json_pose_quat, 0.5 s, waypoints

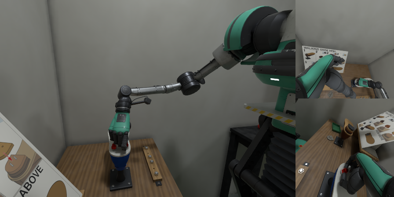R 480 -246 169, -1 -2 -100, 23 97 -2, 4, tips 18 33 106, 19 60 108, 6 44 66, -10 40 59, -21 40 53. L 498 31 646, -4 -73 -68, -93 -22 29, 96, tips 15 12 123, 21 -106 124, 4 -106 125, -13 -107 122, -28 -104 102. Base. Camera 514 262 494, -23 -94 -24, -97 23 2
{"right": {"position": [0.480, -0.246, 0.169], "rotation": [0.005, -0.117, -0.993, 0.008], "gripper": 0.004, "thumb": [0.018, 0.033, 0.106], "index": [0.019, 0.060, 0.108], "middle": [0.006, 0.044, 0.066], "ring": [-0.010, 0.040, 0.059], "little": [-0.021, 0.040, 0.053]}, "left": {"position": [0.498, 0.031, 0.646], "rotation": [0.341, 0.753, -0.521, 0.211], "gripper": 0.096, "thumb": [0.015, 0.012, 0.123], "index": [0.021, -0.106, 0.124], "middle": [0.004, -0.106, 0.125], "ring": [-0.013, -0.107, 0.122], "little": [-0.028, -0.104, 0.102]}, "base": [0.000, 0.000, 0.000]}

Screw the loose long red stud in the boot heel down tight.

{"right": {"position": [0.478, -0.248, 0.169], "rotation": [0.003, -0.544, -0.839, 0.002], "gripper": 0.000, "thumb": [0.018, 0.038, 0.103], "index": [0.019, 0.053, 0.105], "middle": [0.006, 0.045, 0.062], "ring": [-0.010, 0.042, 0.056], "little": [-0.021, 0.041, 0.052]}, "left": {"position": [0.498, 0.030, 0.646], "rotation": [0.340, 0.754, -0.521, 0.211]}}
